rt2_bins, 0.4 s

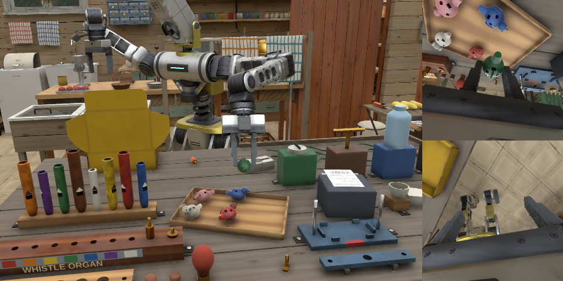R 345 -209 315, 0 0 -100, 0 -100 0, 110. L 520 568 134, 34 25 -91, -59 81 0, 37. Base. Camera 1270 1005 469, -77 -56 -30, -58 81 -2

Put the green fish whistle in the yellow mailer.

0 128 128 128 128 128 128 0 93 62 128 124 135 131 181 128 128 128
